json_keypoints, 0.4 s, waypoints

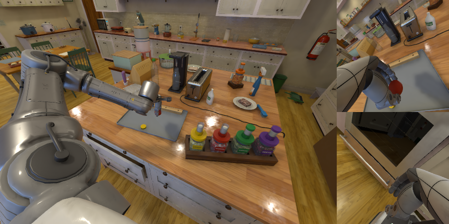R -20 -318 472, 0 0 -100, -93 -37 0, 30, tips 15 28 134, 25 74 135, 6 74 135, -11 74 131. L 571 442 1107, 0 1 -100, -84 -54 -1, 32, tips 14 -26 134, 26 -74 135, 6 -74 135, -11 -46 60. Base. Head 35 40. Camera 122 51 1603, 63 44 -64, 57 -82 0
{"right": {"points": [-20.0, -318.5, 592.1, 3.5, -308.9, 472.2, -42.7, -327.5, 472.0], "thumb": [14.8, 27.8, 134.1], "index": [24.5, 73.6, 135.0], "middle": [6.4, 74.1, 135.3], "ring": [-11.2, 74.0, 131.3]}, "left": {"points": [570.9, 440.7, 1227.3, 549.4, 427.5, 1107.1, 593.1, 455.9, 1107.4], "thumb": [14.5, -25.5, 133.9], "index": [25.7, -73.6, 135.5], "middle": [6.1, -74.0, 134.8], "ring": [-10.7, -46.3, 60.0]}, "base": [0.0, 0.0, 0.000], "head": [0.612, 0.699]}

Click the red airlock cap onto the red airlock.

{"right": {"points": [-19.9, -318.6, 592.0, 3.5, -308.9, 472.1, -42.6, -327.4, 471.9], "thumb": [14.6, 27.6, 134.1], "index": [24.7, 73.6, 134.6]}, "left": {"points": [601.9, 302.9, 1293.1, 583.1, 299.4, 1173.1, 619.8, 307.8, 1173.0], "thumb": [16.0, -47.0, 128.4], "index": [24.1, -61.8, 132.5], "middle": [6.0, -64.2, 131.7], "ring": [-10.6, -45.6, 60.6]}, "base": [-0.1, 0.1, 0.000]}
